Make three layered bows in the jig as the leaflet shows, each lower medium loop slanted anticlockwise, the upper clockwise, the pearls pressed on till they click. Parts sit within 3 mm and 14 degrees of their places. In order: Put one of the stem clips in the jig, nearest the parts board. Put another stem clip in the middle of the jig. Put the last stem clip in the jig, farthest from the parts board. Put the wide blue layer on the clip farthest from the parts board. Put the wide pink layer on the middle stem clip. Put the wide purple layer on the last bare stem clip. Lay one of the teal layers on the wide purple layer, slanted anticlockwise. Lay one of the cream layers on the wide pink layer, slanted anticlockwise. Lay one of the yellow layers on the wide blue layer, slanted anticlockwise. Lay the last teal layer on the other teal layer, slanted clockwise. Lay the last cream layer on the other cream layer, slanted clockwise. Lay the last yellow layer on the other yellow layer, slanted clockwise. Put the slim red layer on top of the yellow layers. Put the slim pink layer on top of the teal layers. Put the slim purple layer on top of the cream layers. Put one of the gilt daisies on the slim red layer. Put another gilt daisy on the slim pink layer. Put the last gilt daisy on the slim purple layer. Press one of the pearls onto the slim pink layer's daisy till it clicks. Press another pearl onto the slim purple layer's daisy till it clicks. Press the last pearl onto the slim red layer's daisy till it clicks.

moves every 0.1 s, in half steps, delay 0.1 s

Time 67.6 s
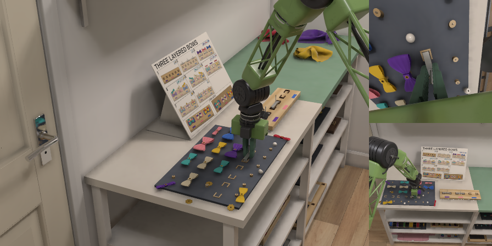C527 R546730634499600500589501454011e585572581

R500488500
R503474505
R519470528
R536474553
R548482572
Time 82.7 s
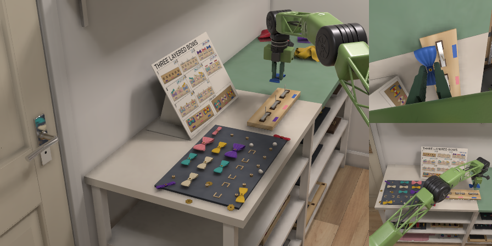C527 R587711754500600500589500454018e615634642

hold
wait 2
R514502493
R528504484
R531504482
R524506485
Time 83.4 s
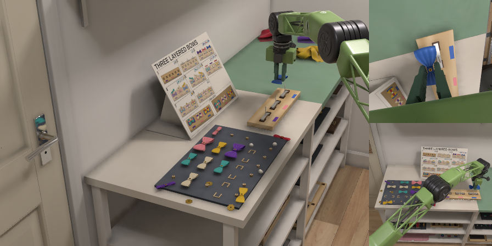C527 R591712752500600500589500454018e617630641

R516508492
R510504493
R504508498
R502510499
R500516500
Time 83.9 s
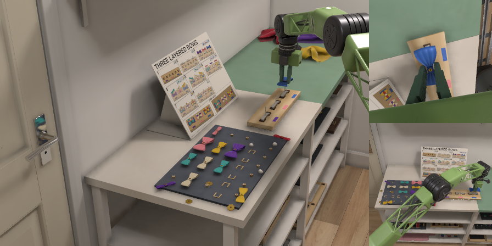C527 R594713750500600500589500454018e619626639

R500516500
R500512500
hold
hold
hold
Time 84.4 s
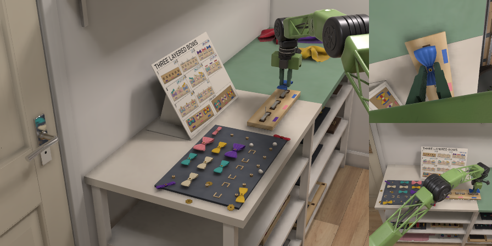C527 R595717750500600500589500454018e619627640

R500512500
R500524500
R498530501
R500526500
R500520500
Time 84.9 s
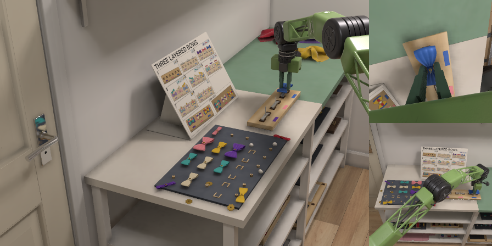C527 R594721750500600500589500454018e619629641

R500512500
hold
hold
hold
R500500500500500500510
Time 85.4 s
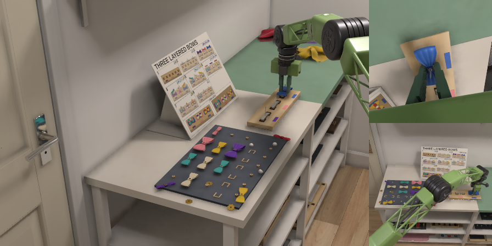C527 R594724750500600500589500454018e619629641

R500500500500500500509
hold
hold
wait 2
R500486500
R500470500
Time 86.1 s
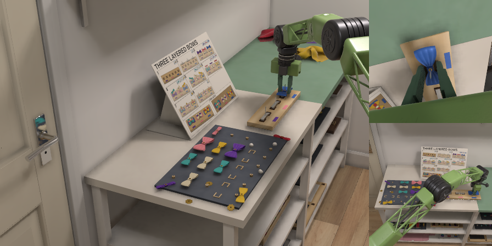C527 R594723750500600500589500454027e619629641

R500452500
R497446495
R478454475
R455472451
R439488433
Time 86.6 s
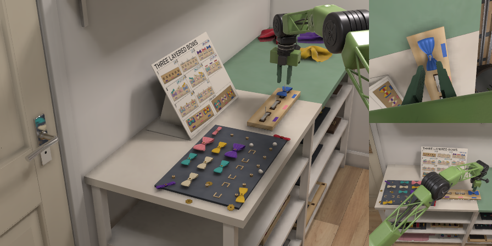C527 R591712746500600500589500454027e618623638

R435496425
R432500425
R430504424
R431504423
R432504425
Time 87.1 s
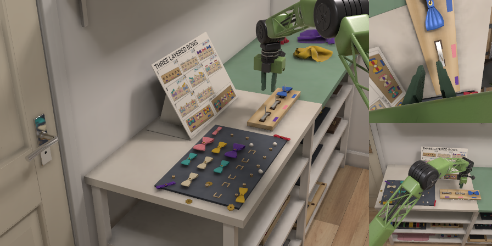C527 R573711725500600500589500454027e608606625

R430506425
R430506424
R431504423
R433504422498502501500
R432506425
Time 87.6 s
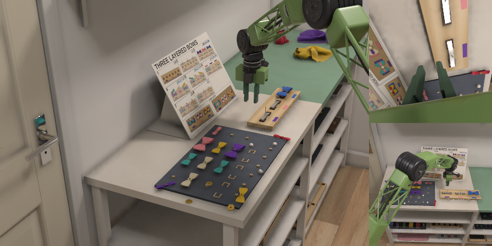C527 R553713704500600500589500454027e597596613

R432504425
R431506423
R431506423500500500500
R430504425
R432504425
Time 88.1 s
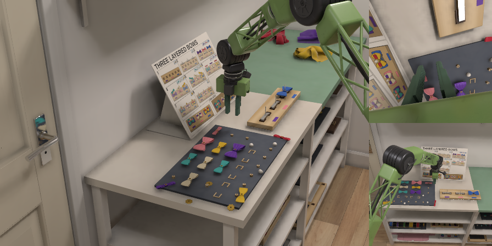C527 R534714683500600500588500453027e586589601

R432508425
R432506425
R435508430
R442510435
R452516446
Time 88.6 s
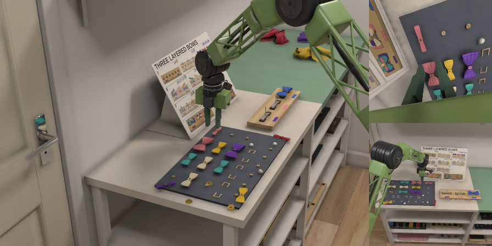C527 R516717662500600500588500453027e575585589

R463516458
R476516474
R486514487
R495508496
R499502498
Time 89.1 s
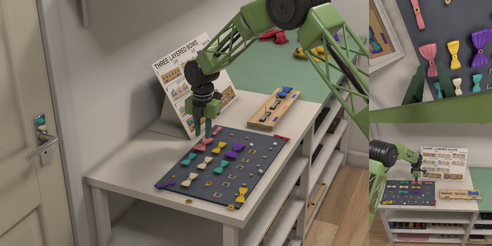C527 R509721654500600500588500453027e568586585

hold
hold
hold
R504514498
R505528497
R504532500
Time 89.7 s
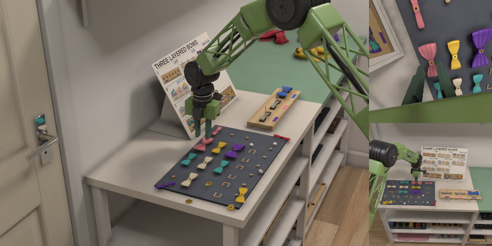C527 R509722654500600500588500453027e568586585

R502526499
R502518499
R500512500
R500506500
hold
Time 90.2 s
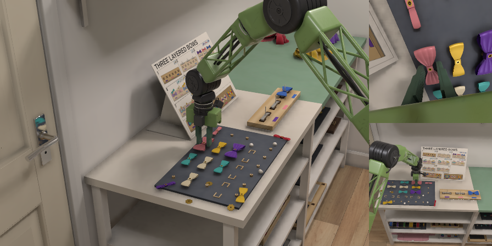C527 R509728653500600500588500453027e567589587

hold
hold
R500500500500500500473
hold
hold
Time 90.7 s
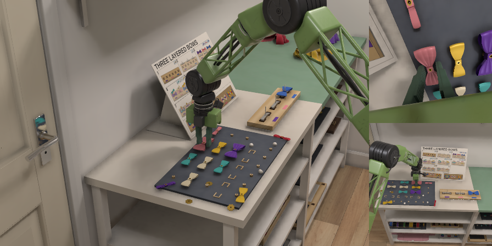C527 R509728653500600500588500453020e567589587

hold
hold
hold
R500488500
R504474503
R521460519
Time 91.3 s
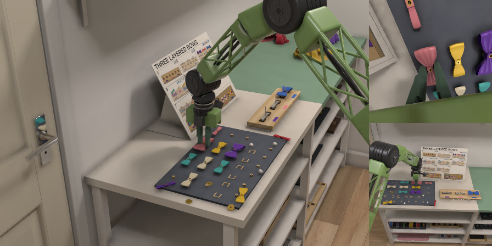C527 R509727653500600500588500453018e567589587

R541454535
R559460550
R569470561
R575482567
R575486567
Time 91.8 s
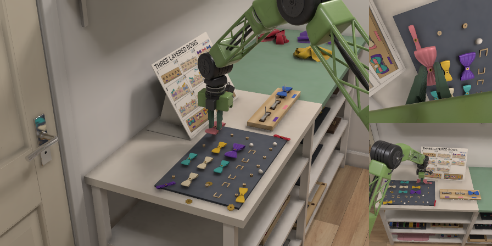C527 R522717664500600500588500453018e577584590

R575488567
R577488566
R577488566
R575490567
R576490569
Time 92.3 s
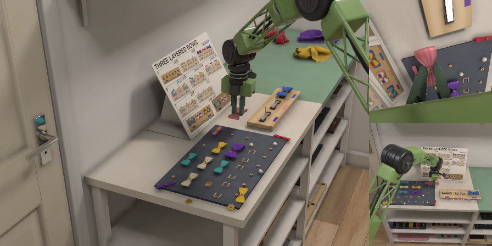C527 R543713683499600500588500453018e590585599

R578488568
R577488566
R577488566
R577490566
R575492567
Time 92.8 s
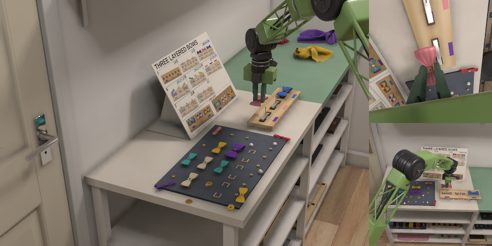C527 R564710702500600500588500453017e603589609

R570494563
R565496557
R556502548
R542506539
R526508525
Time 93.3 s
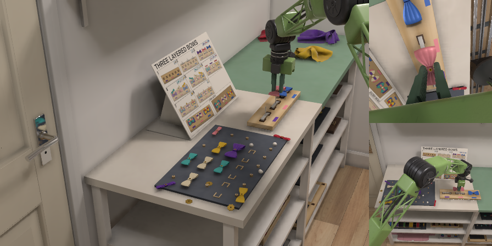C527 R583709718500600500588500453017e613596619

R514512511
R507508505
hold
R500500500
hold
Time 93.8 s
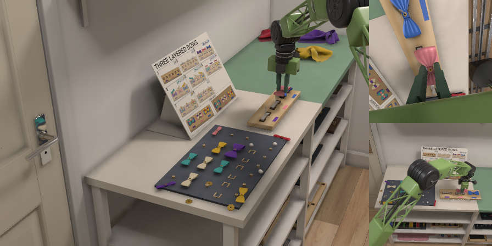C527 R587711722500600500588500453017e615598621

hold
hold
hold
R489502505
R478504509
R476508510
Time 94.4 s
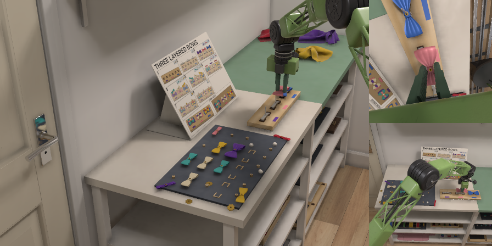C527 R585711723500600500588500453017e615599621

R480506510
R486506507
R492508502
R498508501
R498512501
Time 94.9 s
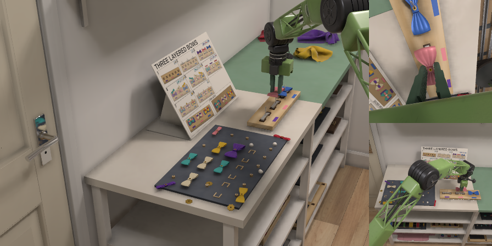C527 R581713724500600500588500453017e612602623

R500516500
R500516500
R500510500
hold
hold
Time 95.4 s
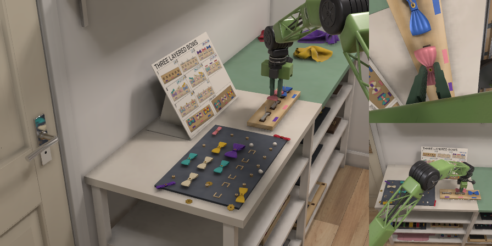C527 R581716724500600500588500453017e612604624

hold
R500512500
R500524500
R500530500
R500526500
R500520500
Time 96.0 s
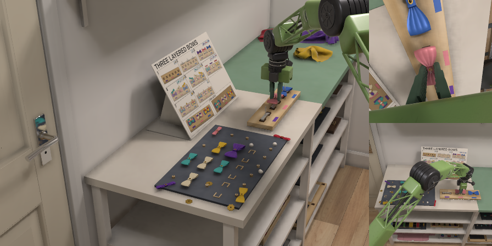C527 R581721724500600500588500453017e611606625

R500512500
R500504500
hold
hold
hold
R500500500500500500510
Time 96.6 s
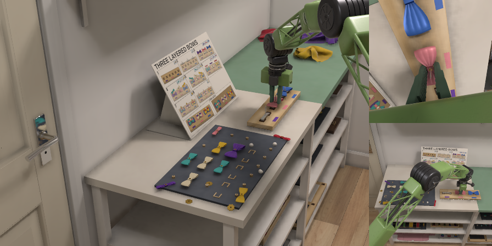C527 R581723724500600500588500453017e611607626

hold
hold
hold
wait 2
R500486500
R500468500
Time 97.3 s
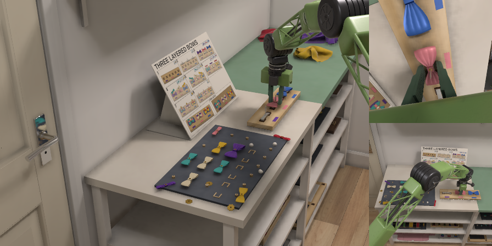C527 R581723724500600500588500453027e611607626

R500452500
R497446495
R482454469
R466470439
R455486420
